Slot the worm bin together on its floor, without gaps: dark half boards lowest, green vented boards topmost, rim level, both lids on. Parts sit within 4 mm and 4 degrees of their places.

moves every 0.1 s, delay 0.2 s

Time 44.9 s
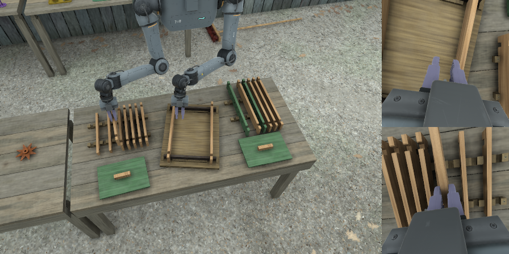C555 R389812484509594467403500475013e455774555 L484812484497589454400499506024e556770567

R500500500
Re498503508
hold
R501500499e496503507 L502500500
R517496492500495500500 L518501507502499500500
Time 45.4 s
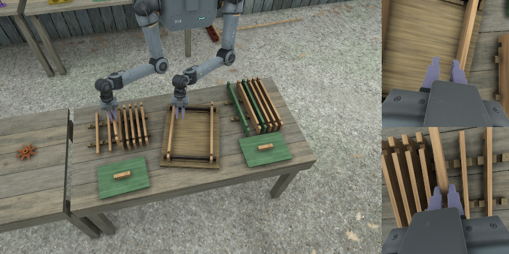C555 R389812484509594467403500475013e454775558 L484812484497589454400499506024e556770567

R537492484500488501500 L539501515504498500500
R549493480500485500500 L552502518505498500500
R551495479500484500500 L554504519506497500500
R549495477500484500500 L551505519506497501500
R548495477500484500500 L550504519505497501500
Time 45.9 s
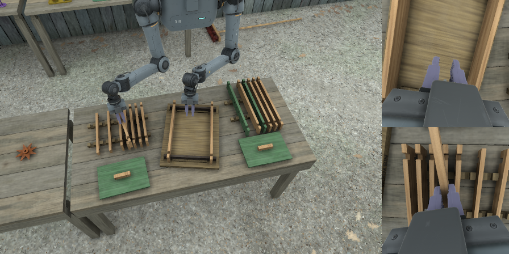C555 R408810475515594469410500456013e456775560 L505813491498592460400499502024e566775579

R549496478500484499500 L551505519505497500500
R550497478499484499500 L552505518505497499500
R549497478499484500500 L552504519505497500500
R549497478500484500500 L551504519505497500500
R548497479500484499500 L550505519506497500500
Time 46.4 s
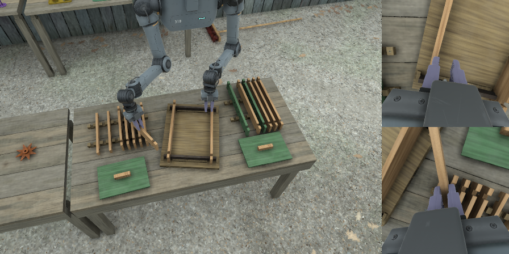C555 R435808462523594475428500431013e459773556 L533815501499595469400498497024e569779600

R549497478500484499500 L551504518506497500500
R549497478500484500500 L552504518505497500500
R549497478500484500500 L552504519505498500500
R548497478499484500500 L551504519505498500500
R548497478499484500500 L550504518505497500500
